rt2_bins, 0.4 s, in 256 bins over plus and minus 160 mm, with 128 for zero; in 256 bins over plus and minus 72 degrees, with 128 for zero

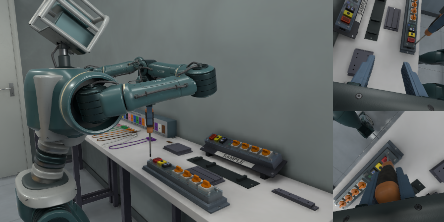R 321 -68 1059, 0 0 -100, 53 85 0, 29. L 457 105 1122, 0 -66 -75, -100 1 0, 50. Base. Camera -197 -939 1288, 56 81 -18, 82 -57 -1

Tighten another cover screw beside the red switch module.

0 127 128 128 128 128 214 255 128 128 128 128 128 128 138 128 128 128
